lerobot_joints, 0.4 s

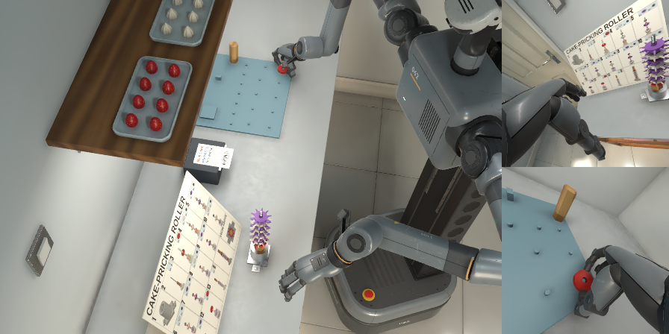R joints 43 102 -118 111 9 -45 162, 287 -588 808, 2 0 -100, 21 -98 1, 22, tips 17 20 108, 26 73 109, 6 44 68, -13 40 60. L joints 22 93 -35 131 50 -54 61, 530 300 1049, 1 0 -100, -100 0 -1, 96, tips 17 13 122, 29 -106 123, 6 -107 125, -18 -107 121. Torso joints 737. Base. Camera 841 835 2437, -16 -53 -83, -96 28 1
{"right_j1.pos": 42.5, "right_j2.pos": 101.7, "right_j3.pos": -118.2, "right_j4.pos": 110.7, "right_j5.pos": 9.0, "right_j6.pos": -45.0, "right_j7.pos": 162.2, "right_grip.pos": 23, "right_thumb_x.pos": 17.2, "right_thumb_y.pos": 19.6, "right_thumb_z.pos": 107.6, "right_index_x.pos": 26.3, "right_index_y.pos": 72.7, "right_index_z.pos": 109.2, "right_middle_x.pos": 5.6, "right_middle_y.pos": 44.2, "right_middle_z.pos": 68.4, "right_ring_x.pos": -13.3, "right_ring_y.pos": 40.5, "right_ring_z.pos": 60.1, "left_j1.pos": 21.5, "left_j2.pos": 92.7, "left_j3.pos": -35.1, "left_j4.pos": 131.1, "left_j5.pos": 49.8, "left_j6.pos": -54.1, "left_j7.pos": 61.2, "left_grip.pos": 100, "left_thumb_x.pos": 16.9, "left_thumb_y.pos": 12.7, "left_thumb_z.pos": 122.0, "left_index_x.pos": 29.1, "left_index_y.pos": -106.0, "left_index_z.pos": 123.5, "left_middle_x.pos": 5.6, "left_middle_y.pos": -106.9, "left_middle_z.pos": 124.6, "left_ring_x.pos": -18.0, "left_ring_y.pos": -107.0, "left_ring_z.pos": 121.0, "t1.pos": 736.5, "forward.pos": 0.0, "left.pos": 0.0, "turn_left.pos": 0.0}

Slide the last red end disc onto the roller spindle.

{"right_j1.pos": 45.2, "right_j2.pos": 109.4, "right_j3.pos": -115.8, "right_j4.pos": 118.9, "right_j5.pos": 12.7, "right_j6.pos": -47.3, "right_j7.pos": 154.0, "right_grip.pos": 20, "right_thumb_x.pos": 17.9, "right_thumb_y.pos": 21.5, "right_thumb_z.pos": 107.3, "right_index_x.pos": 25.8, "right_index_y.pos": 69.4, "right_index_z.pos": 108.2, "right_middle_x.pos": 5.6, "right_middle_y.pos": 44.2, "right_middle_z.pos": 67.3, "right_ring_x.pos": -13.3, "right_ring_y.pos": 41.7, "right_ring_z.pos": 60.8, "left_j1.pos": 21.6, "left_j2.pos": 92.7, "left_j3.pos": -35.2, "left_j4.pos": 131.1, "left_j5.pos": 49.8, "left_j6.pos": -54.1, "left_j7.pos": 61.2, "left_grip.pos": 100, "left_thumb_x.pos": 16.9, "left_thumb_y.pos": 12.7, "left_thumb_z.pos": 122.0, "left_index_x.pos": 29.1, "left_index_y.pos": -106.0, "left_index_z.pos": 123.5, "left_middle_x.pos": 5.6, "left_middle_y.pos": -106.9, "left_middle_z.pos": 124.6, "left_ring_x.pos": -18.0, "left_ring_y.pos": -107.0, "left_ring_z.pos": 121.0, "t1.pos": 736.5, "forward.pos": 0.0, "left.pos": 0.0, "turn_left.pos": 0.0}
